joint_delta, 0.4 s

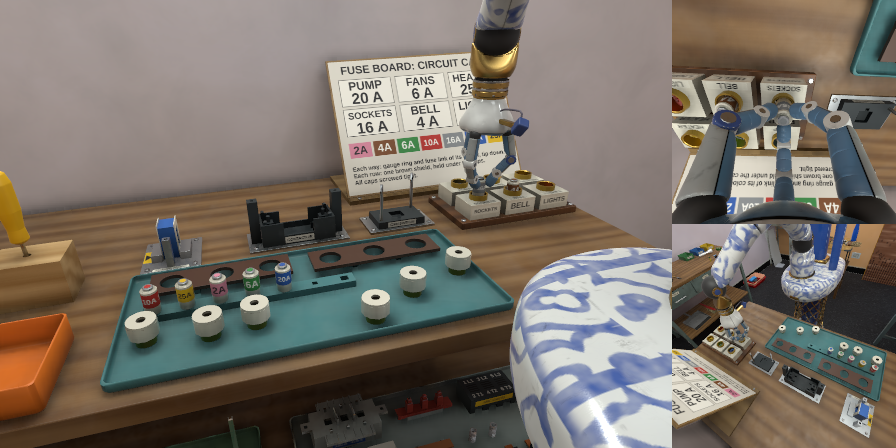R joints -10 50 -26 85 26 52 -88, 591 -59 83, 0 1 -100, 45 89 1, 17, tips 0 -17 146, 14 8 146, -15 8 146. Torso joints 580. Base. Camera -110 384 371, 88 -21 -43, -24 -97 -4

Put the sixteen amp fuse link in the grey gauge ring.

R504512507502504485497485t500507497i493495496m508495496 B500500500
